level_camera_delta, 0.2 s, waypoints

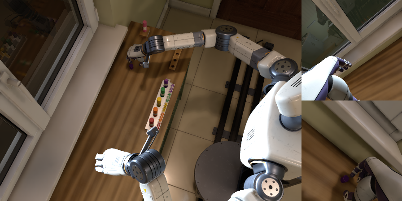R -71 1317 791, 1 100 2, -95 0 31, 22, tips 15 21 124, 15 72 126, 7 43 74, -10 40 66, -21 39 60. L -97 972 204, 0 100 0, 94 0 -33, 96, tips 15 12 123, 21 -106 124, 4 -106 125, -13 -107 122, -28 -104 102. Base. Camera 2144, 1 92 40, 100 -1 0

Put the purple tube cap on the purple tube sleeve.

R474514510499502501501t500500500i500500500m500500500r500500500l500500500 L500500501500500500500 B500501500
